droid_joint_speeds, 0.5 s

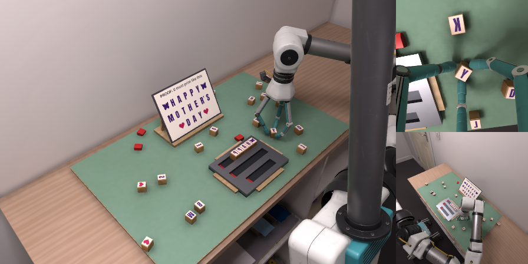R joints 138 75 -106 115 -76 100 -9, 464 -315 34, 0 0 -100, -65 -76 0, 25, tips 0 -17 200, 18 10 200, -18 10 200. Torso joints 154. Base. Camera 17 447 780, 54 -52 -66, -69 -72 0

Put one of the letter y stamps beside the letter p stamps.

[0.00, 0.00, 0.00, 0.00, 0.00, 0.00, 0.00, 0.97, 0.000, 0.021, -0.007, -0.029, -0.017, -0.011, 0.030, -0.017, -0.011, 0.000, 0.000, 0.000, 0.000]
